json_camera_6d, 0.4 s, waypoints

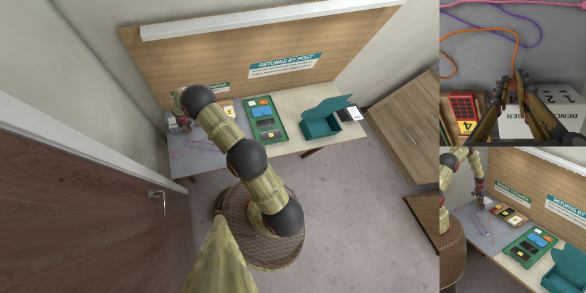R -229 -122 1125, -1 30 96, -97 23 -8, 14. Base. Camera 1054, 0 -36 -93
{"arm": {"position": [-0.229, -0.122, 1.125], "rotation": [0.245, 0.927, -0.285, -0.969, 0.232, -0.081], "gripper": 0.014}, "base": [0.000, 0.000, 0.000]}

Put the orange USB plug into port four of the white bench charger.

{"arm": {"position": [-0.234, -0.140, 1.125], "rotation": [0.246, 0.939, -0.242, -0.969, 0.232, -0.082], "gripper": 0.000}, "base": [0.000, 0.000, -0.001]}
